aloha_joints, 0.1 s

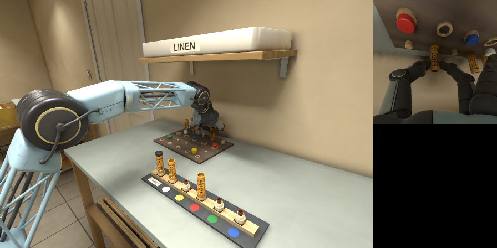R joints 0 25 14 74 10 44 -109, 912 213 69, 56 33 -76, -45 89 6, 17, tips 0 -22 176, 30 122 160, 0 18 177, -30 123 159. Torso joints 78. Camera 358 -481 416, 48 81 -33, 85 -52 -5
[-0.006, 0.437, 0.247, 1.290, 0.172, 0.762, -1.910, 0.11, 0.000, -0.022, 0.176, 0.030, 0.122, 0.160, 0.000, 0.018, 0.177, -0.030, 0.123, 0.159, 0.078]

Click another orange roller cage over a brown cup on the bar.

[-0.006, 0.430, 0.247, 1.263, 0.169, 0.795, -1.903, 0.01, 0.000, 0.013, 0.157, 0.030, 0.113, 0.167, 0.000, -0.032, 0.144, -0.030, 0.114, 0.165, 0.078]
